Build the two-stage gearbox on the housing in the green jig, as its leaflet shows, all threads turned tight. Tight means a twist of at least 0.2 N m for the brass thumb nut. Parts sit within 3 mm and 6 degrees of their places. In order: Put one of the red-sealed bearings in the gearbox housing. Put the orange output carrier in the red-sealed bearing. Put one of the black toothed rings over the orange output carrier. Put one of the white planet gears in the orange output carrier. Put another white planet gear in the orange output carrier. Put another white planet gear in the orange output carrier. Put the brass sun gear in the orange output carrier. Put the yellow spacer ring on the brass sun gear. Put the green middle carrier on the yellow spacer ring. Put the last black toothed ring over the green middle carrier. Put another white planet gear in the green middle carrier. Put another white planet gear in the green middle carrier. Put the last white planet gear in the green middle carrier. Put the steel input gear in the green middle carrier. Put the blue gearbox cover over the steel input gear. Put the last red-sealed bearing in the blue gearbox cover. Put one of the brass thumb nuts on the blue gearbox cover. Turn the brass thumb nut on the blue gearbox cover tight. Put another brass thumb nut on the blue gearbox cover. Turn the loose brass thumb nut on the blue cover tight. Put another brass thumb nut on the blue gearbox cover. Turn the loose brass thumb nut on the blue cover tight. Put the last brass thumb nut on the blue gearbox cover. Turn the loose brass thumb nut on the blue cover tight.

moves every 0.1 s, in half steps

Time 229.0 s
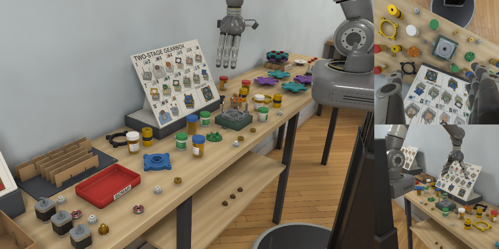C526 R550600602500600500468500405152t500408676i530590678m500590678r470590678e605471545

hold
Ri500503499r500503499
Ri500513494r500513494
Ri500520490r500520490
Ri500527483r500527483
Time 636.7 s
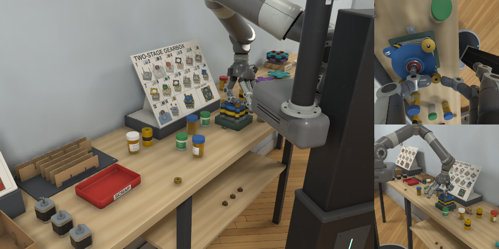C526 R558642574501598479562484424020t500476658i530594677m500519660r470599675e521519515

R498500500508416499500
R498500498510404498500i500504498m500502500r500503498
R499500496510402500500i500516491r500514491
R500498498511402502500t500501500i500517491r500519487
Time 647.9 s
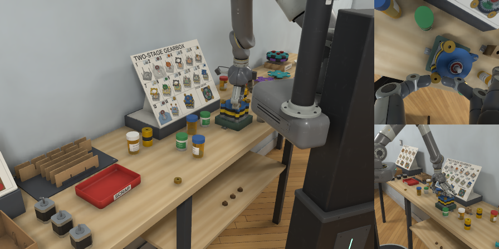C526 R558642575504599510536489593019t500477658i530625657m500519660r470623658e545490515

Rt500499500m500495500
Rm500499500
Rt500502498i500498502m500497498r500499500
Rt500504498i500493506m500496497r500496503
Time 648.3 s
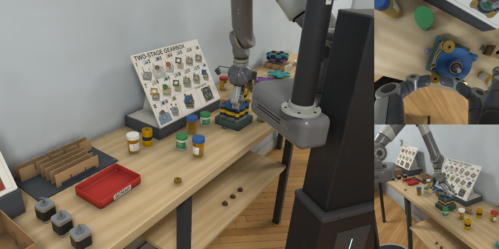C526 R558642575504599510536489593018t500476658i530625657m500517660r470624658e545490515

R500502500500506500500i500493506r500494505
R500502500500514500500t500504499i500492506r500493506
R500500500500534500500t500505499i500492506m500495498r500492506
R502500500500558500500i500492506m500494498r500492506
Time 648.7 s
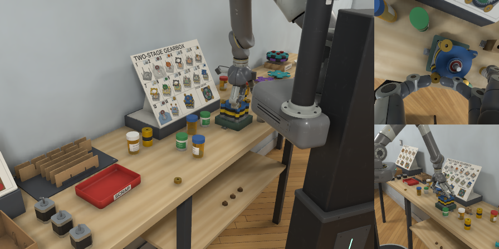C526 R558642575505599509548489587017t500477658i530615665m500517660r470616664e542492513

R502502500500582500500t500505498i500492505m500493497r500492505
R502502500500600500500t500506497i500492505m500492496r500492505
R502502500500608500500i500492505r500492505
R500502500500610500500i500492505r500492505e437564479
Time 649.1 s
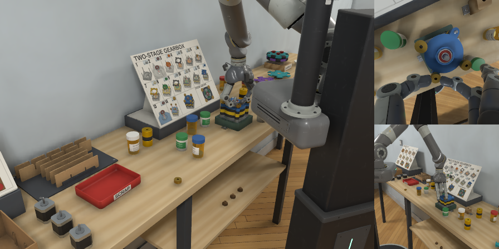C526 R558642574509599504590490543017t500477658i530606670m500517660r470607670e529501508

R500502500500608500500t500506498i500493504r500492505
R500502500500608500500
R502502500500610500500
R502502500500606500500i500498501m500491496
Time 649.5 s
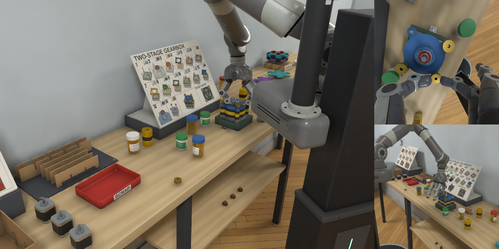C526 R558642574509599495587490452017t500477658i530599675m500517660r470599675e519514506

R502502500500588500500
R502502500500564500500
R502502500500534500500
hold
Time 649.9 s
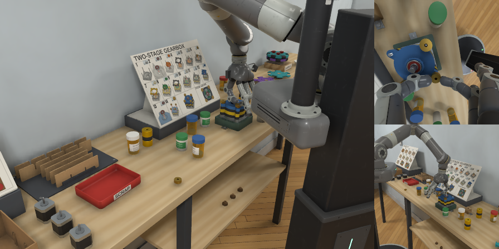C526 R558642574505599491553490416016t500477658i530598675m500517660r470598675e516520506

hold
Rt500504498i500499500m500493497
R502502500500494500500t500501499m500498499
R502502500500484500500t500499500i500501500m500501500
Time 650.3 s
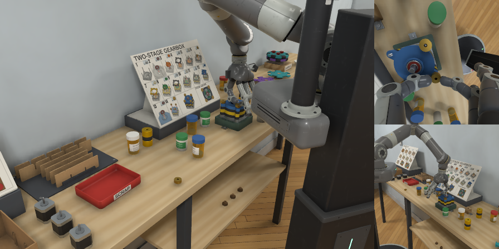C526 R558642574506599492554490416017t500477658i530597676m500517660r470598675e516520506

R502502500500472500500t500498500i500501500m500502500
R502502500500444500500t500496500m500504500e508484497
R500502500500414500500
R500500500500404498500
